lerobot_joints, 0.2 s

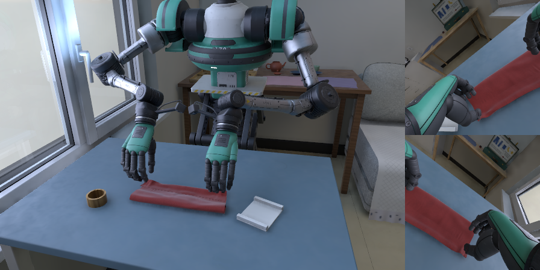R joints 58 44 -74 105 29 -67 66, 522 -118 54, -1 3 -100, 100 0 -1, 32, tips 15 24 125, 21 70 126, 4 70 125, -13 71 122, -27 73 110. L joints 36 27 -47 103 13 -78 50, 521 81 53, 0 -3 -100, -100 -1 0, 33, tips 15 -23 124, 21 -70 126, 4 -71 125, -13 -72 122, -27 -73 109. Torso joints 262. Base. Camera 1180 264 478, -88 -29 -39, -30 95 -3
{"right_j1.pos": 57.8, "right_j2.pos": 43.9, "right_j3.pos": -73.5, "right_j4.pos": 105.1, "right_j5.pos": 29.4, "right_j6.pos": -67.3, "right_j7.pos": 66.5, "right_grip.pos": 33, "right_thumb_x.pos": 14.6, "right_thumb_y.pos": 23.6, "right_thumb_z.pos": 124.7, "right_index_x.pos": 21.1, "right_index_y.pos": 70.3, "right_index_z.pos": 125.7, "right_middle_x.pos": 3.9, "right_middle_y.pos": 70.3, "right_middle_z.pos": 125.3, "right_ring_x.pos": -12.7, "right_ring_y.pos": 70.7, "right_ring_z.pos": 122.0, "right_little_x.pos": -27.4, "right_little_y.pos": 73.0, "right_little_z.pos": 109.6, "left_j1.pos": 35.7, "left_j2.pos": 27.1, "left_j3.pos": -47.2, "left_j4.pos": 103.3, "left_j5.pos": 13.4, "left_j6.pos": -77.7, "left_j7.pos": 50.4, "left_grip.pos": 34, "left_thumb_x.pos": 15.2, "left_thumb_y.pos": -23.1, "left_thumb_z.pos": 124.3, "left_index_x.pos": 21.1, "left_index_y.pos": -70.4, "left_index_z.pos": 125.6, "left_middle_x.pos": 4.0, "left_middle_y.pos": -70.9, "left_middle_z.pos": 125.4, "left_ring_x.pos": -12.7, "left_ring_y.pos": -71.5, "left_ring_z.pos": 121.5, "left_little_x.pos": -27.4, "left_little_y.pos": -73.0, "left_little_z.pos": 109.4, "t1.pos": 262.3, "forward.pos": 0.0, "left.pos": 0.0, "turn_left.pos": 0.0}

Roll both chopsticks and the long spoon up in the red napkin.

{"right_j1.pos": 58.6, "right_j2.pos": 42.2, "right_j3.pos": -72.8, "right_j4.pos": 101.1, "right_j5.pos": 30.7, "right_j6.pos": -65.5, "right_j7.pos": 64.5, "right_grip.pos": 38, "right_thumb_x.pos": 14.6, "right_thumb_y.pos": 22.6, "right_thumb_z.pos": 124.7, "right_index_x.pos": 21.1, "right_index_y.pos": 71.3, "right_index_z.pos": 125.7, "right_middle_x.pos": 3.9, "right_middle_y.pos": 71.3, "right_middle_z.pos": 125.3, "right_ring_x.pos": -12.7, "right_ring_y.pos": 71.7, "right_ring_z.pos": 122.0, "right_little_x.pos": -27.4, "right_little_y.pos": 74.0, "right_little_z.pos": 109.6, "left_j1.pos": 37.0, "left_j2.pos": 25.8, "left_j3.pos": -46.0, "left_j4.pos": 99.8, "left_j5.pos": 15.1, "left_j6.pos": -74.9, "left_j7.pos": 49.2, "left_grip.pos": 40, "left_thumb_x.pos": 15.2, "left_thumb_y.pos": -21.1, "left_thumb_z.pos": 124.3, "left_index_x.pos": 21.1, "left_index_y.pos": -72.4, "left_index_z.pos": 125.6, "left_middle_x.pos": 4.0, "left_middle_y.pos": -71.9, "left_middle_z.pos": 125.4, "left_ring_x.pos": -12.7, "left_ring_y.pos": -72.5, "left_ring_z.pos": 121.5, "left_little_x.pos": -27.4, "left_little_y.pos": -75.0, "left_little_z.pos": 109.4, "t1.pos": 262.3, "forward.pos": 0.1, "left.pos": -0.1, "turn_left.pos": 0.0}
